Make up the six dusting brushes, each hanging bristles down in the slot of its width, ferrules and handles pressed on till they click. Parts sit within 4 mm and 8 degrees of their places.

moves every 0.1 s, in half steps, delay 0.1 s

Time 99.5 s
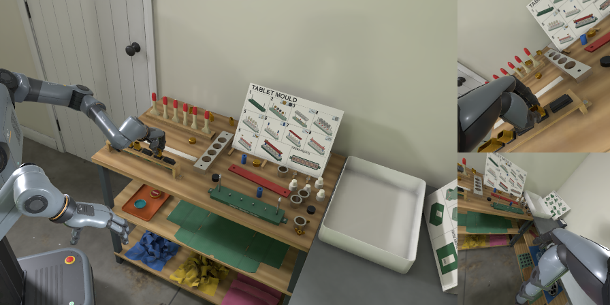C541 R434703408500600500594500534096t517487622i529606623m506607625r482607621e349714376 L446761559504600506458507409007t516466623i524442625m506441624r486457556e364726591

hold
hold
L500506500
L500512500
L500518500
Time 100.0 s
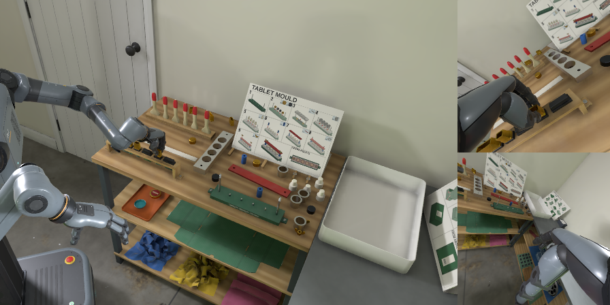C541 R434703408500600500594500534096t517487622i529606623m506607625r482607621e349714376 L446762559504600506458507409007t516466623i524442625m506441624r486457556e364726591

L499518499
L499524499t507465483m500518490
L500530500
Lt506465482i498521490e497502500
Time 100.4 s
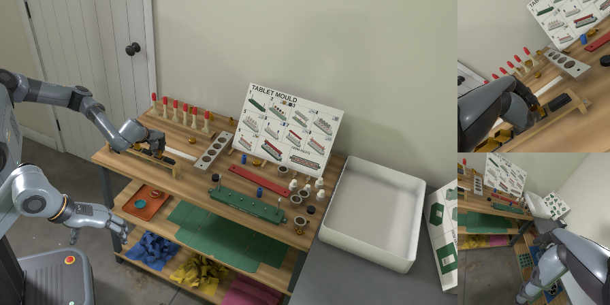C541 R434703407501600500594499534096t517487622i529606623m506607625r482607621e349714376 L446763559505600506459508409007t516465623i524442625m506441624r486457556e364727591

L500528500
hold
hold
L500518500t504472489i499516494m500514494
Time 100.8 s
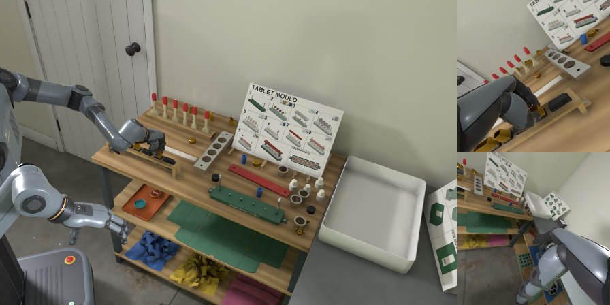C541 R433703407501600500594499534096t517487622i529606623m506607625r482607621e349714376 L446763559506600506459508409007t516465623i524442625m506441624r486457556e364726591

L500508500t501490497i500506498m500505498
L500504500t500501500i500499500m500500499
L500498500t500501500m500499500
L500482500501500499500t500501500i500498500m500499500
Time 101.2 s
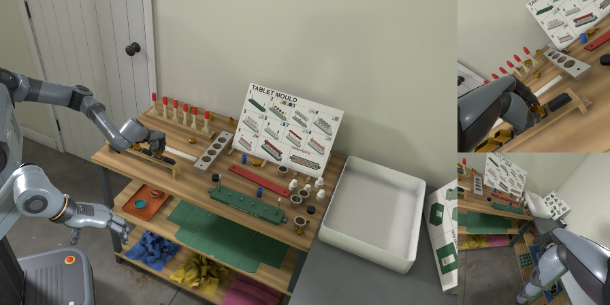C541 R434703408500600500594500534096t517487622i529606623m506607625r482607621e349714376 L446763559504600506458507409011t516467623i525440625m506440624r486457556e364726591

L500460500501500496500t500502500i500498500m500498500
L500434500t500505500i501493500m500495500r500501502
L500416500t501511500i501489500m500488500r500501505e517462508
L500410500t501509500m500491500r500502507e524426522
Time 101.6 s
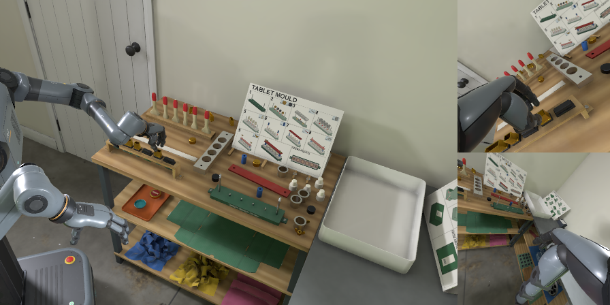C541 R434703407500600500594500534096t517487622i529606623m506607625r482607621e349714376 L446753559506600506459508409019t516471623i525436625m506436624r487458557e365724591

L500412500r500502506e522406526
L500428500r500501505e516412521
L500450500e508442512
L499474501r500500502e503472506
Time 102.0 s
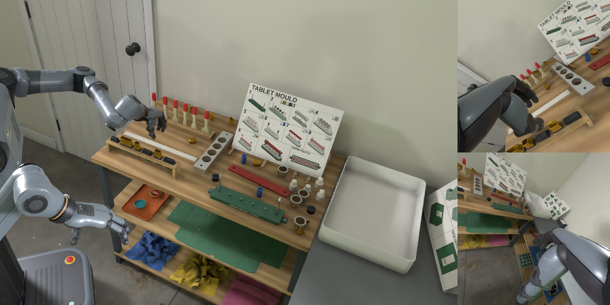C541 R434703407500600500594500534096t517487622i529606623m506607625r482607621e349714376 L446737558506600506458509409034t517478623i526428625m506428624r487460564e369707596

hold
hold
hold
B500500497
B500500489
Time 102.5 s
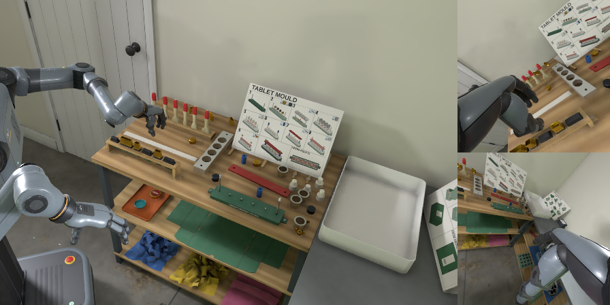C541 R434703408500600500594500534096t517487622i529606623m506607625r482607621e349714376 L446734559506600506458508409034t517479623i526428625m506428624r487460566e369704597

B500500476
L500500497 B500500462
R498500496 L501498496 B500500450
R497500494 L500498494 B500500441
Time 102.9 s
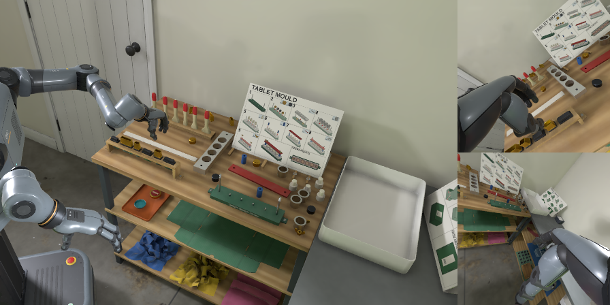C541 R429703401500600500596500528096t517487622i529606623m506607625r482607621e342714374 L450734551506600506453508412034t517479623i526428625m506428624r487460566e376704593

B500500434
L499500499 B500500428
L500500500 B500500423
R499500499 B500500421
